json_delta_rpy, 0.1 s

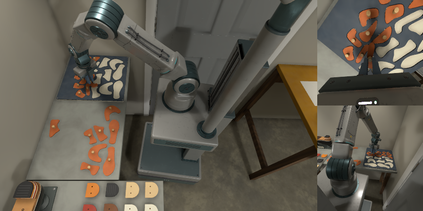R 552 -99 866, -1 0 -100, -50 -86 0, 11. Base. Camera 159 539 1687, -1 -55 -84, -99 -11 8

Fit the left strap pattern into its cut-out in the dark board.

{"arm": {"position": {"x": 2.2, "y": -13.2, "z": -0.1}, "rotation": {"roll": 0.0, "pitch": -0.2, "yaw": -4.2}, "grip": 0.00}}
